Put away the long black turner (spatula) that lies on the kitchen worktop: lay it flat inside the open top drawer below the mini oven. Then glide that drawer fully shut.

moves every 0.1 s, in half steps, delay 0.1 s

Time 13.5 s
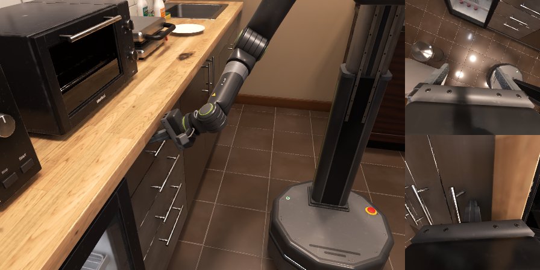C533 R455626438413546520455411510000e534569486 L593567343461592498493499600110e647550400

R517492497
R534484493
R555478489
R571472484500502502510
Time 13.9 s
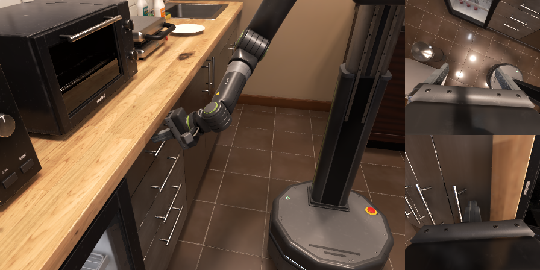C533 R459624437413546520455411510000e536570487 L592567343461592498493499600110e647550400

R577472484500502502507
R575474483500500500540
R569478484500500500540
R560482486500500500540
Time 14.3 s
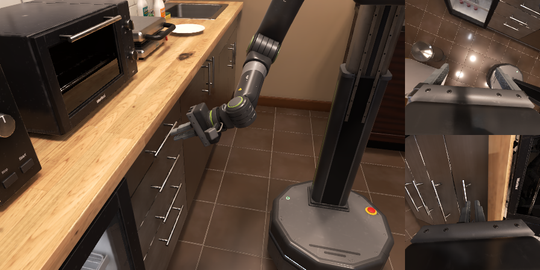C533 R476619433413546520455411511004e545574489 L593567343461592498493499600110e647550400

R549486490500500500540
R536490493502500500540
R519494498502500502540
R506498499500500502540
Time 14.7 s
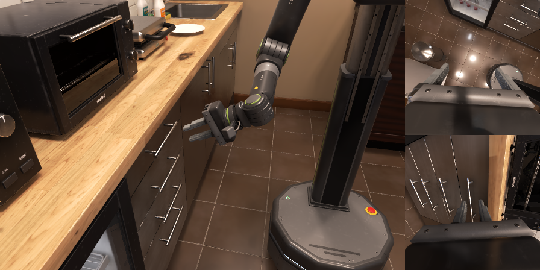C533 R485617431413546520455411510034e553576489 L593567343461592498493499600110e647550400

R502498502500500500529
hold
hold
hold
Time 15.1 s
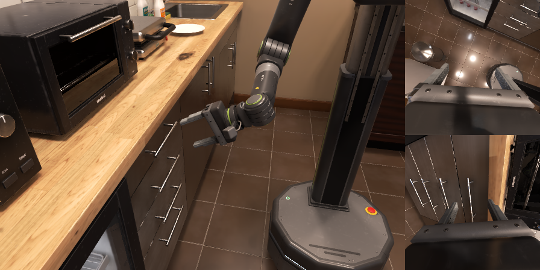C533 R485617431413546520456411510070e553576489 L593567343461592498493499600110e647550400

hold
hold
hold
hold
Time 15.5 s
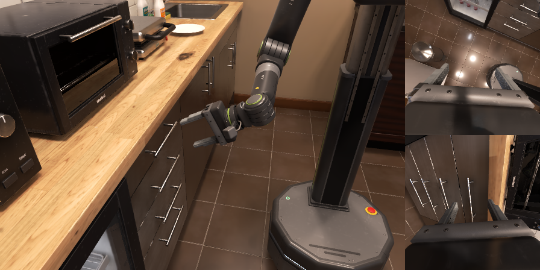C533 R485616431413545520456411510070e553576489 L593567343461592498493499600110e647550400

hold
hold
hold
hold
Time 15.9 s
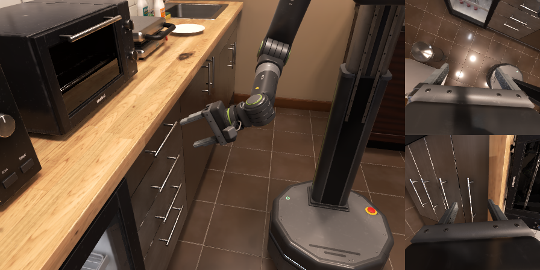C533 R485617431413545520456411510070e553576489 L593567343461592498493499600110e647550400

done
